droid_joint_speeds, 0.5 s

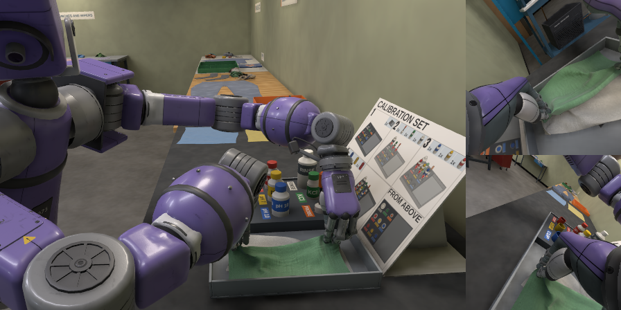R joints 105 16 -84 98 96 -62 -34, 396 123 56, 0 0 -100, -35 94 0, 0, tips 14 38 125, 21 51 126, 1 53 126, -13 47 121. L joints 104 44 -74 76 99 -70 -43, 588 193 56, -4 11 -99, -34 93 12, 0, tips 15 -44 124, 23 -50 126, 7 -51 125, -13 -47 122. Torso joints 390. Base. Camera 596 -456 480, -30 89 -36, 95 30 -3

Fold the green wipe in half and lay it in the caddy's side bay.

[-0.04, -0.14, -0.05, -0.07, -0.09, 0.05, 0.07, 1.00, 0.000, 0.000, 0.000, 0.000, 0.000, 0.000, 0.000, 0.000, 0.000, 0.000, 0.000, 0.000, -0.03, 0.11, -0.05, 0.03, 0.04, 0.03, -0.09, 1.00, 0.000, 0.000, 0.000, 0.000, 0.000, 0.000, 0.000, 0.000, 0.000, 0.000, 0.000, 0.000, 0.002, 0.000, 0.000, 0.000]
